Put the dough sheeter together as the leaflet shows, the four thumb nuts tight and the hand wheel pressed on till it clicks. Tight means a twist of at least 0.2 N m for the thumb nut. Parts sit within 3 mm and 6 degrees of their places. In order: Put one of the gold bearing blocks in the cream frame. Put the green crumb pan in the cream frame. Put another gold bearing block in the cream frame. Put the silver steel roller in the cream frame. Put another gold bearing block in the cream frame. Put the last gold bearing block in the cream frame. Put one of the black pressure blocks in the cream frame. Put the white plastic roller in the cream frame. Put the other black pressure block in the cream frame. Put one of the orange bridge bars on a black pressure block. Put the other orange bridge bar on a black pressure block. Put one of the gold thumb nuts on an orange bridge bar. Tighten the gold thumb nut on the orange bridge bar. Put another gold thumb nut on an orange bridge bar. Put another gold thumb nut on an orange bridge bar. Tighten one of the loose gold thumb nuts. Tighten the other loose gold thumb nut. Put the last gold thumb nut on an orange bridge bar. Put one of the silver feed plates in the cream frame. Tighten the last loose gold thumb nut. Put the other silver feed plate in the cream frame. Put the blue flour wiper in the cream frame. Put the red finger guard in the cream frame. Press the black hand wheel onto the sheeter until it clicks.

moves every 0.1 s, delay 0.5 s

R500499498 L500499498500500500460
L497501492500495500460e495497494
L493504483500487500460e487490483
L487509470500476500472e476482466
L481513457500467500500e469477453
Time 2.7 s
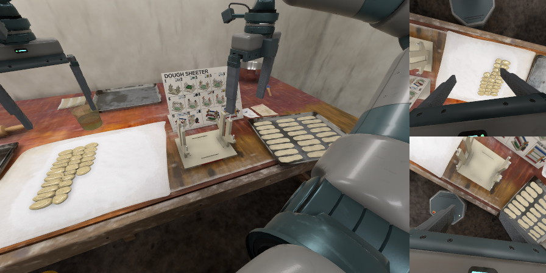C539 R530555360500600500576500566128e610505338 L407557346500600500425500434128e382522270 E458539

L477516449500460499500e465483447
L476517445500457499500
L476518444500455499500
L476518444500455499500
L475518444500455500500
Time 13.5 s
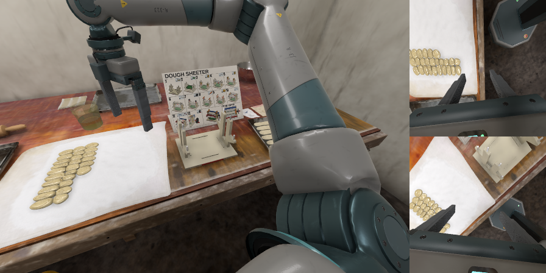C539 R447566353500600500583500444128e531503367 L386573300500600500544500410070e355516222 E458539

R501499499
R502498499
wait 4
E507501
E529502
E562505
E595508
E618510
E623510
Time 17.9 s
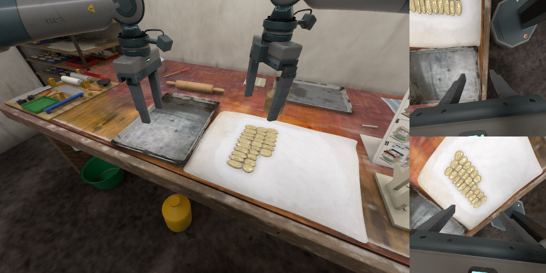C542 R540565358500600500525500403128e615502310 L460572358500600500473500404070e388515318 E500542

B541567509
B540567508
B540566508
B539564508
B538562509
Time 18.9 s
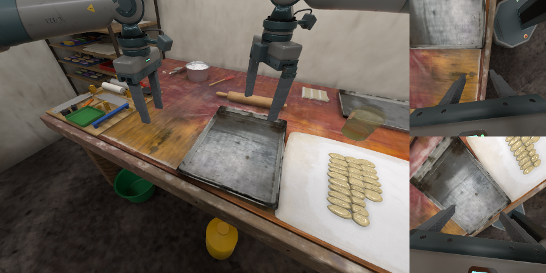C542 R540565358500600500525500403128e616502310 L460572358500600500473500404070e388515318 E500542

B528547506
B526543506
B524539505
B521535505
B519531504
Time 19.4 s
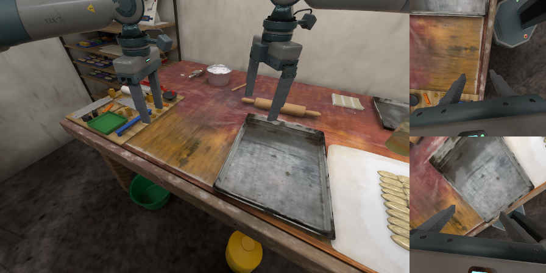C542 R540565358500600500525500403128e615502310 L460572358500600500473500404070e388515318 E500542

B516527503
B514522503
B511517503
B508513502
B504508501
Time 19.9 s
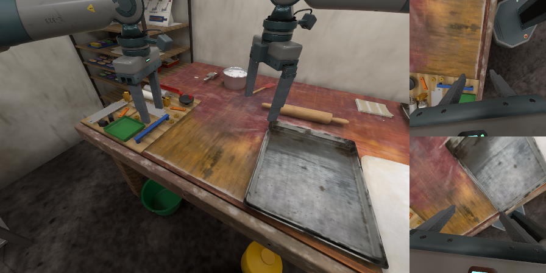C542 R540565357500600500525500403128e614502310 L460572358500600500473500404070e387515319 E500542

B502504501
B505501506
B512503516
B522505529
B531508540
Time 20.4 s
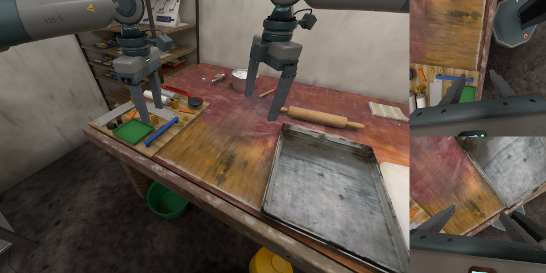C542 R540565357500600500525500403128e613502311 L460572358500600500473500404070e385515319 E500542

B538510550
B544513559
B549514566
B553516571
B554516574
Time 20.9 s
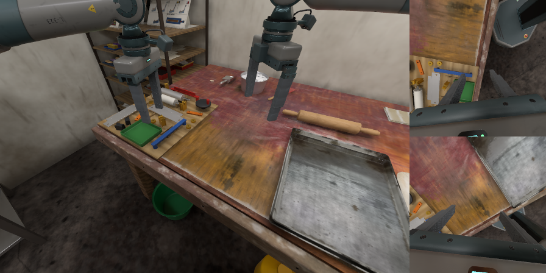C542 R540565358500600500525500403128e613502310 L460572359500600500473500404070e386515321 E500542

B554516574
B553516573
B551515568
B546513562
B540511554
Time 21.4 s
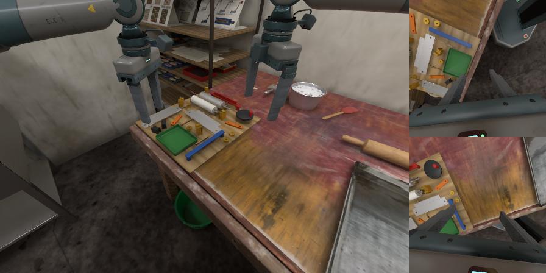C542 R540565358500600500525500403128e615502306 L460572358500600500473500404070e387515320 E500542

B533509545
B525507534
B515504522
B506502509
hold
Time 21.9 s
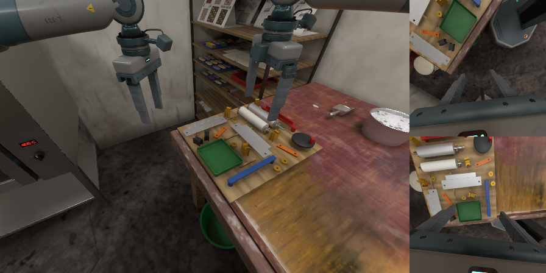C542 R540565357500600500525500403128e615501307 L460572358500600500473500404070e387515319 E500542

hold
hold
hold
hold
hold
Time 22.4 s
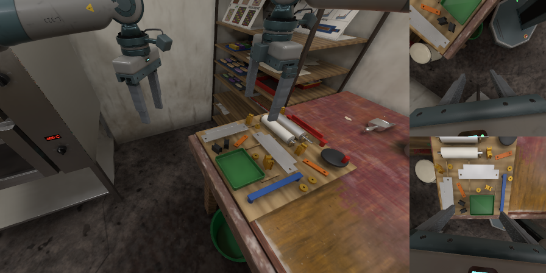C542 R540565357501600500525500403128e613501311 L460572358501600500473500404070e385515319 E500542

hold
R510505500500499500460 L510504495500505500490
R522513503500497500460 L522510492500510500500
R540524506500494500460 L541520488500518500500
R555533508500492500472 L557526484500525500500
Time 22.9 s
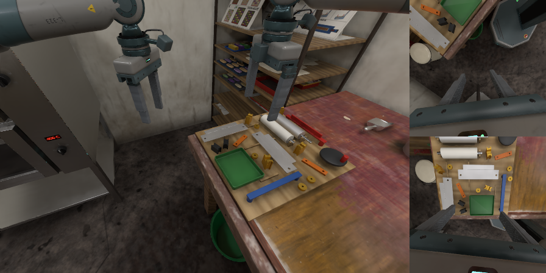C542 R540565358500600500525500403128e612502312 L460572358500600500473500404070e385515320 E500542

R565538509500491500500e543534485 L567532480500529500500e548512529
R569541510500490500500e542534482 L571533478500532500500
R569541510500490500500e540534480 L572534477500532500500
R568541510500490500500e536533480 L571534477500532499500
R568541510500490500500 L570534477500532499500
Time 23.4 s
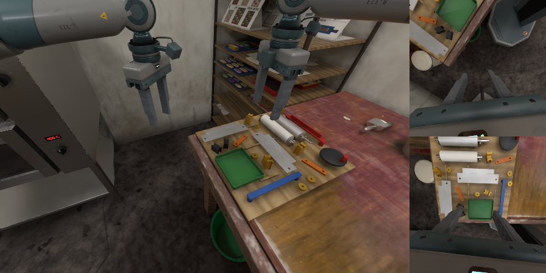C542 R548570359500600500529500404073e617505311 L468576356500600500461500408060e388516323 E500542

R567542510501490500500 L567534478500531499500
R560545509501491499500 L556536481500526499500
R549548507501492499500 L543539486500520499500
R531545504 L525539491500512499500
R516539502e505517499 L511536495
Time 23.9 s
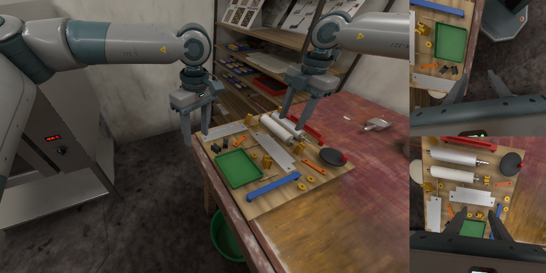C542 R576587364499600500542500409060e634519303 L496590347499600500425499434060e410521334 E500542

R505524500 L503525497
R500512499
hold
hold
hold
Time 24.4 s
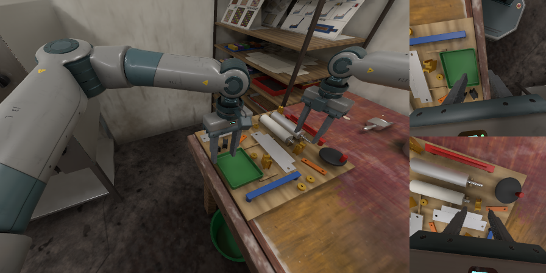C542 R596606367499600500552500415060e643532296 L515606341499600500408499460060e430531341 E500542

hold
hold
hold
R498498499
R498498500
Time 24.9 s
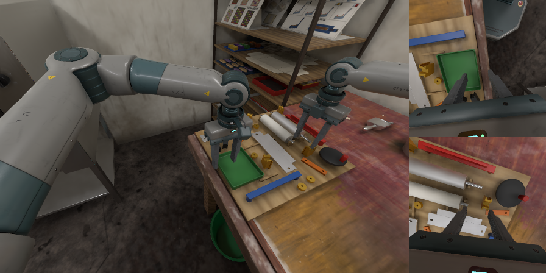C542 R598611367500600500552500415060e644534296 L516611341500600500408500461060e432535342 E500542

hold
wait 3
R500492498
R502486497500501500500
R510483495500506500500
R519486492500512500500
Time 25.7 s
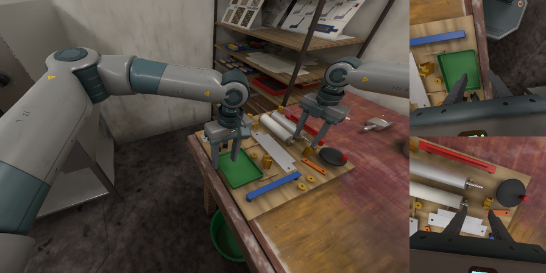C542 R597610367500600500552500415060e644534296 L516611341500600500408500461060e432535342 E500542

R523492490499515500500
R521498491500514500500
R513500494
hold
hold
hold
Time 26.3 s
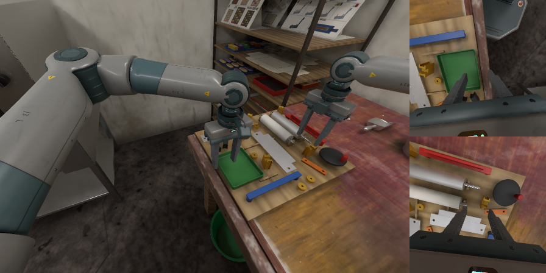C542 R600606366500600500547500412060e646533294 L516611341500600500408500461060e432535342 E500542

hold
R500509499500501500470 L499509499501500500460
R500519498500502500500 L499519499501500500460
R500530498 L499530498501500500460
R500533499500502500500e498511507 L499534499500500500490e502520503
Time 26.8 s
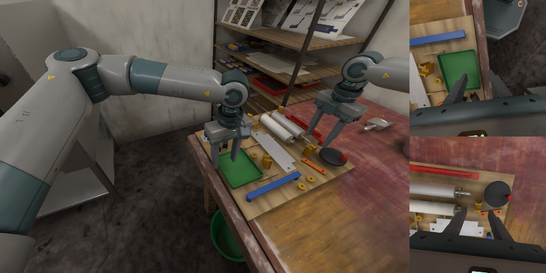C542 R606606364500600500536500407060e648534290 L516611341500600500408500461060e431535342 E500542

R500530499 L499530498e502516502
R499522499 L498521499e502513502
L499512499e501508501
R499504499 Le501506501
hold
R499499499500500500470 L499499499501500500483
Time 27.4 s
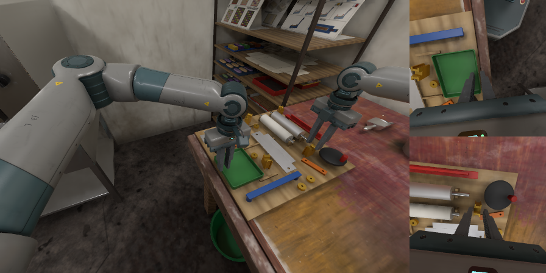C542 R606614364500600500534500406030e648537291 L516619341500600500408500461017e432540342 E500542

hold
hold
hold
hold
hold
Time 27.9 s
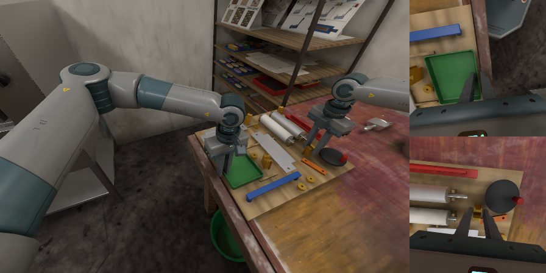C542 R606621364500600500534500406030e648539291 L516625341500600500408500461017e432543343 E500542

R499492499 L499491499
R499483499 L499481499
R499466499 L499462499
R499452499 L499447499
R497441501 L497438503500498499500
R495438503500501499500e492475503 L495438508500494499500
R492444507500511499500 L492450514500482499500
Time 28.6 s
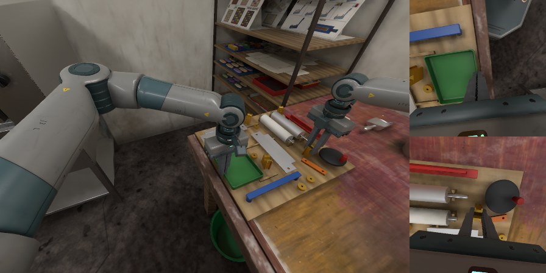C542 R606620364500600500534500406021e648539291 L516625341500600501408500461002e432543343 E500542

R488454510500522499500 L491464518500469500500e494475493
R484462514500532500500 L489474523500460500500e494479494
R481466518500537500500 L488477527500456500500e494481494
R478466520500540500500 L486477529500455499500e493485495
R477466521500541499500 L485477530500455499500e493486495
